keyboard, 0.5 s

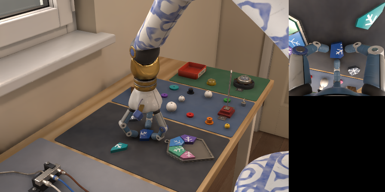R 0 536 785, 0 100 0, -75 0 66, 45, tips 0 -30 133, 26 16 132, -26 15 133. Base. Camera 1322, 0 47 88, 100 1 0

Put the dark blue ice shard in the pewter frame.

> q1 x9 thumb 0 3 -1 index -4 -3 0 middle 5 -3 -1
